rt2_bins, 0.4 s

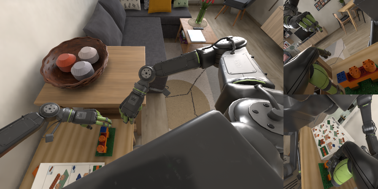R 255 -62 927, -21 26 -94, -48 82 33, 0, tips 21 44 80, 17 48 125, 6 43 74, -10 40 67, -22 39 60. L 334 91 842, -18 -28 -94, 35 88 -33, 96, tips 15 12 123, 24 -106 124, 6 -106 125, -10 -40 67, -21 -39 60. Base. Head -26 58. Camera 85 -30 1425, 48 -23 -85, -44 -90 0

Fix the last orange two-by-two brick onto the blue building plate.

0 128 128 128 128 128 128 255 128 128 128 128 128 128 128 128 128 128 128 128 128 128 128 116 169 114 146 121 110 61 128 114 129 128 140 130 128 139 128 128 128 128 128 128 128 128 128 128 128 128
